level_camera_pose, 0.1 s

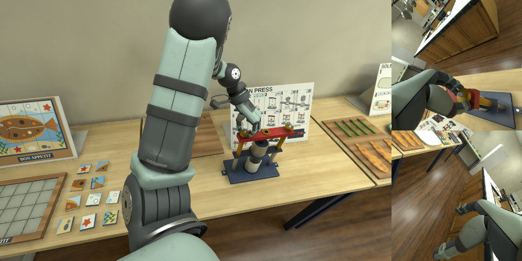R 447 369 -118, 0 100 0, 100 0 0, 81, tips 13 -8 103, 20 86 105, 5 88 106, -9 34 55. L 171 431 404, 0 100 1, -83 0 56, 21, tips 12 -21 104, 20 -56 106, 5 -53 105, -9 -35 48. Base. Head 65 46. Camera 1552, 0 73 69, 100 0 0
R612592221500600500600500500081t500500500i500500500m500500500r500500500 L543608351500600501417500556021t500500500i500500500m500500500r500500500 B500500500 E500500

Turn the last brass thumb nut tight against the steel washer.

R612592220i500502500 L543608350500600500451500587006t502484496i499512496m500507497r500500499
